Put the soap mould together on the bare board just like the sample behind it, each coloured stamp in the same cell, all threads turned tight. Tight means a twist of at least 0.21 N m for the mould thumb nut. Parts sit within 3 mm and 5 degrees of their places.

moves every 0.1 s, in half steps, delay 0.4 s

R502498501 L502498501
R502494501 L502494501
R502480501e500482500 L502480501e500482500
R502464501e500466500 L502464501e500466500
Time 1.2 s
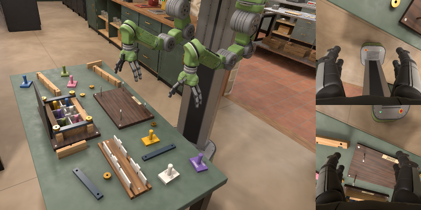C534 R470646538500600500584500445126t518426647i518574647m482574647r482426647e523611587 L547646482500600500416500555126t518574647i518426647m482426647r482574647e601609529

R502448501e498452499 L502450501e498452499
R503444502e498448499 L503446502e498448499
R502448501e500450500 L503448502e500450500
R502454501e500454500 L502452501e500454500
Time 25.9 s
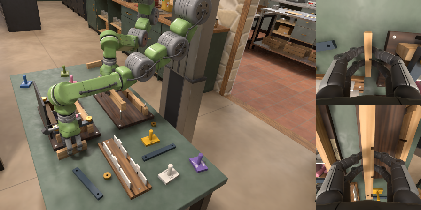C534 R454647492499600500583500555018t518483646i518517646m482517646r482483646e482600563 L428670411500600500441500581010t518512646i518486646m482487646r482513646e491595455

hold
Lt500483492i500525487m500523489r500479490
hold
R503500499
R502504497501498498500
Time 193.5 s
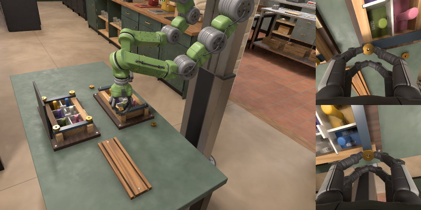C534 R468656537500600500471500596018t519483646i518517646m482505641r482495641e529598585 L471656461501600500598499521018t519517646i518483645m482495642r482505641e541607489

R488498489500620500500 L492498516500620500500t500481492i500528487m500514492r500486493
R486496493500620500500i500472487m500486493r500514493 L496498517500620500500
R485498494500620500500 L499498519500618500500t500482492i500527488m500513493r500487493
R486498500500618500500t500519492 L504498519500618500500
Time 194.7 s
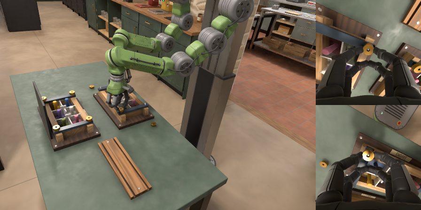C534 R461656532500600499580500440018t519483646i518517646m482506642r482495642e521609579 L466656468500600500433500425018t518517646i518482646m482495642r482506642e539604491

R506498519500618500500 L522498493500620500500i500523490
R510498517501618498500 L520498489500620500500
R512498515501616498500t500517493r500511494 L517498485500614500500
R512498511500598500500 L513498485500596500500
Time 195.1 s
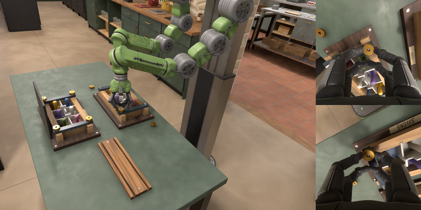C534 R459656535499600499510499401018t518483646i518518646m482506642r482495642e521611580 L470656470500600500400500499018t518517646i518483646m482495642r482506642e542607493

R512498508500574500500 L509498487500576500500
R511498505500554500500r500511495 L505498489500558500500i501524490
R509498504500544500500t501517493m500489495 L503498492500544500500i501524489m500511494
R508498503500536500500i499475489 L503498492500534500500t498483493i501524489r500489495
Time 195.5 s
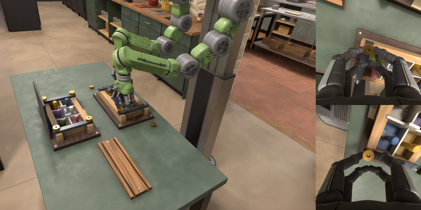C534 R461656539500600500433500426019t518483646i518518646m482506642r482495642e522615581 L473656469501600500432500573018t519517646i518483646m482495642r482506642e545607493

R506498502498528499500i499475489 L503498495499528502500i502524489
R505498503498522499500 L503498495499522502500i502524489
R505498503500516500500t502516493i499475489m500490495r500510495 L502498497500516500500i502524489
Ri498475489 L501498498500510500500i502524489
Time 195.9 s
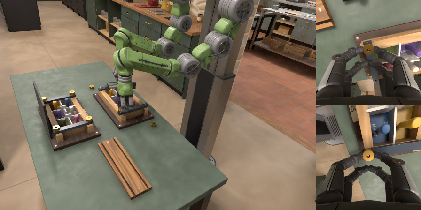C534 R462656540499600500408499461019t517483646i518518646m482506642r482495642e524616582 L474656467501600500469500595019t520518646i518483646m482495642r482506642e546606492

Ri498476489r500509495 Li502524489
Ri498476489 L503498499i503524490
Ri498476489 Li503524490
Rt501512496i498481493m500493497r500507497 Lt499487495i502518493m500508496r500492496
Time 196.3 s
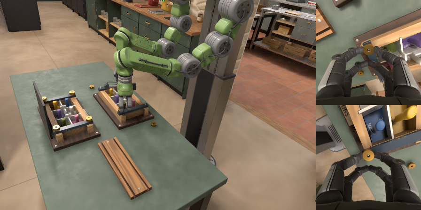C534 R463656540500600499403500476019t517483646i518518647m482506642r482495642e524617582 L474656466500600500484500599019t520518646i518483646m482495642r482506642e546605492

Rt500504499i499493498m500497499r500503499 Lt499495499i501506498m500503499r500497499
Rt500499500i500501500m500501500r500499500 Lt500501500i500499500m500499500r500501500
R502498501t500499500i500501500m500501500r500499500 Lt500501500m500499500r500501500
Rt500498500i500501500m500502500r500498500 Lt500501499i500498500m500498500r500502500
Rt500498500i500501500m500502500r500498500 Lt500502500i500498500m500498500r500502500
Rt501494500i500505500m500508501r500492501 Lt499505500i500494500m500492501r500508501
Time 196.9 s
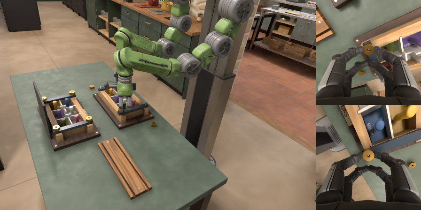C534 R463656540500600500403500477020t517482646i518518647m482506643r482494642e524617582 L474656466500600500485500599020t520519647i518483646m482494642r482506642e546605492

Ri500506500m500512503r500488503 Lt499506500i500494500m500487503r500512503
Rt501497500i500505499m500513503r500487503 Lt499503500i500496500m500487503r500513503
Ri500502500r500490503 Lt499500500i500499500m500490503r500510503
Ri500499500m500506502r500494502 Lm500494501
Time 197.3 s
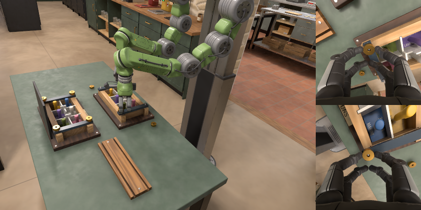C534 R463656540500600500403500477026t517480647i518521647m482509643r482492642e524617582 L474656466500600500486500599026t520522647i518480646m482492643r482509643e546605492

Rm500503501r500496501 Lr500503501
Lm500498500
Rm500501500 Lr500501500
Rm500501500 Lr500501500
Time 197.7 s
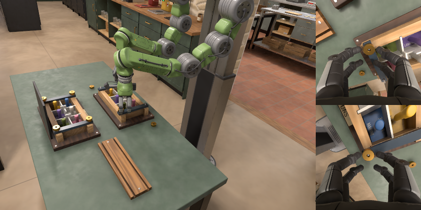C534 R463656540500600500403500477035t518475647i518526647m482521646r482479646e524617582 L474656466500600500486500599034t519525647i518475646m482478646r482522646e546605492

R502498501500496500500t500498500i500501500m500502500r500498500 L502496501
R498494499500476500500m500502500 L502486501
R495492497500450500500 L502476501t500502500i500497500m500497501r500503500
R492490494500420500500 L503466499500498500500t500505500i500495500m500494501r500506500
R488492492500396500500 L504464501500494500500i500495500
R491496489500384500500 L507466500500482500500m500496500
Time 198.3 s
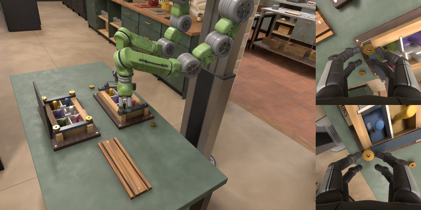C534 R463656540500600500403500476033t518475647i518525647m482524647r482476646e524617582 L474655466500600500486500599034t519525647i518475646m482476646r482524647e546605492

R493502486499386502500 L511474498500464500500
R497506486499404502500 L518480498500438500500
R500508490502428501500t500503500i500496500m500497500r500503500 L524486497500418500500
R501504496502460501500t500509500i500491500m500491500r500508500 L528490497500402500500
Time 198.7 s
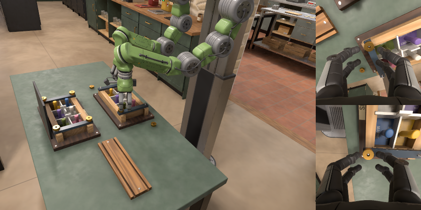C534 R461655539500600500427500431036t518474647i518526647m482526647r482474647e522614581 L475650466500600500484500599041t519529647i518472647m482472647r482529647e546604491

R501500498499484502500t500507500i500494500m500494500r500506500 L529496496501396498500
Rt500508498i500488497m500488497r500511497 L531500494501394498500
Rt500516493i500476489m500476490r500524490e500504500 L531502494498392499500e519504501
Rt500525488i500464480m500466481r500534482 L529504496498392499500e521502502
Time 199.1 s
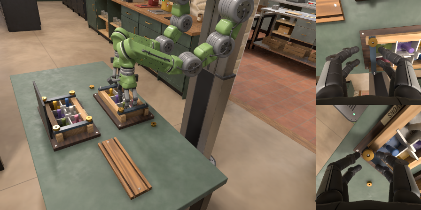C534 R459656536500600500487500401035t518474647i518525647m482525647r482474647e521612580 L477646465500600500448500585044t519530647i518470647m482470647r482530647e547604491

R502498501500504500500t500525488i500463479m500471483r500529484 L531506497500392500500
R502498504500514500500t500525488m500478487r500522488 L531508497500392500500
R504498505500530500500i500464481m500479489r500521489 L531510497500392500500
R504498508500552500500t501523489i500465482m500480489r500519490 L529512496500392500500
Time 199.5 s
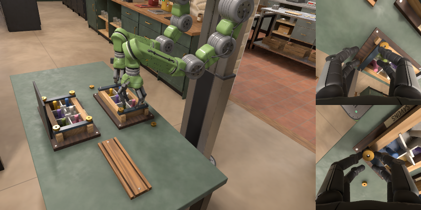C534 R459656536499600500494500400020t518482646i518518646m482512644r482487644e521613580 L483645464500600500404500527044t519530647i518470647m482470647r482530647e551607492

R505498511500568500500i500466483m500481490 L529514496500392500500
R505498511500562500500t502522490i500467483m500482490r500518490 L529518496501392498500
R504498508500548500500t502521491i500468484m500483491r500516491 L531520494501392498500
R505498506500540500500t502520491i500469485m500484491r500515492 L531520494500392500500
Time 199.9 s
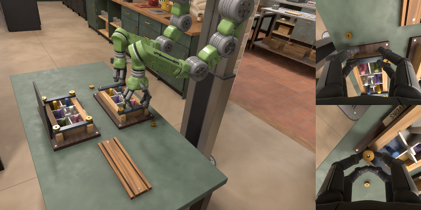C534 R460656537499600500484500401018t517483646i518517646m482505641r482495641e521613580 L489647463500600500412500452044t519530647i518470647m482470647r482530647e556610493

R505498506500540500500m500485492 L529520496500392500500
R505498506500536500500t502519492i499470486r500514493 L529522496500392500500
R504498505500530500500i499471486m500486493 L529524496500392500500
R504498505500524500500i499471486r500513493 L529526496498392499500
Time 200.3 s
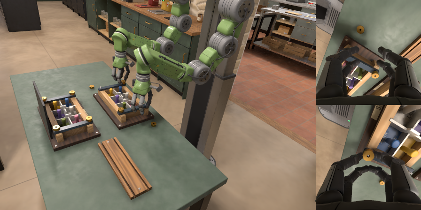C534 R460656538499600500447500415019t517483646i518518646m482505642r482495641e522615581 L495651462500600500469500405044t519530647i518470647m482470647r482530647e560614493

R505498503500518500500t502519492i499471486m500487493 L529526496500392500500
Ri499472487r500512494 L531524497500392500500
Rt503518492i498472487 L531524497500392500500
Ri498472487m500488494 L530522499500394500500
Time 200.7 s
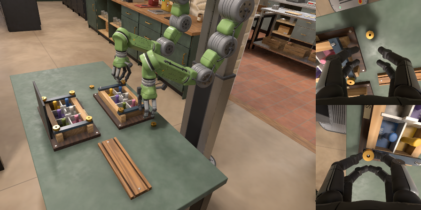C534 R461656539499600500429499429020t516482646i518518647m482505642r482494642e522616581 L501655461500600500544500410044t519530647i518470647m482470647r482530647e565619495

Ri498472487 L529522496500400500500
Ri498472487 L525520495500418500500
R506500499498502499500i498472488 L518518498500438500500
Rt501517493i498473487 L513514499500462500500
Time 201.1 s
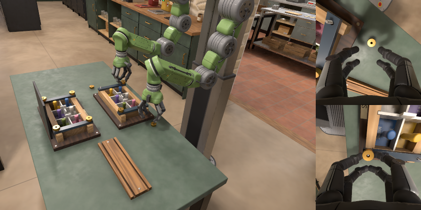C534 R461656539499600500425499434021t516482646i518519647m482505642r482494642e522616581 L506661460500600500594500465044t519530647i518470647m482470647r482530647e570621496

Ri498472487 L508512498499482502500
Ri498473487 L504508498499494502500
Ri498473488 L503504499500498500500
Ri498473488
